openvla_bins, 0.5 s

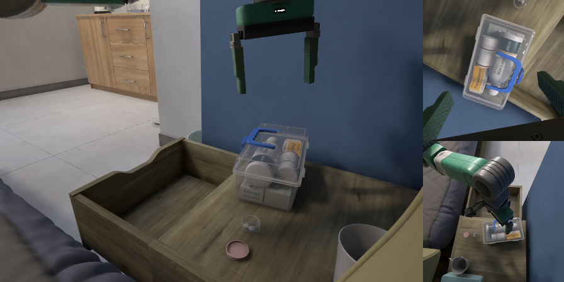R 110 -103 440, 12 92 38, -98 17 -9, 110. Camera 697, 0 -91 -41

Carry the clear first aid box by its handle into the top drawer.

104 134 153 87 53 61 255
